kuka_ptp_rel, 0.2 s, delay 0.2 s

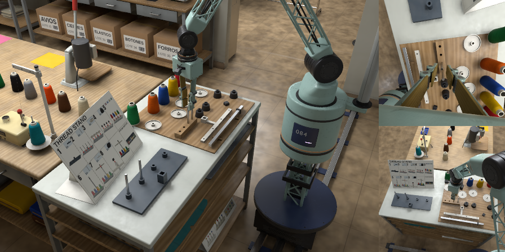R joints 55 29 119 0 32 -39, 399 -521 152, 0 0 -100, -26 -97 0, 32. Torso joints 145. Camera 1784 256 1155, -71 -40 -58, -48 88 0

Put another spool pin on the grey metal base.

PTP_REL {A1 0.02, A2 0.68, A3 0.18, A4 0.01, A5 -0.84, A6 -0.03}
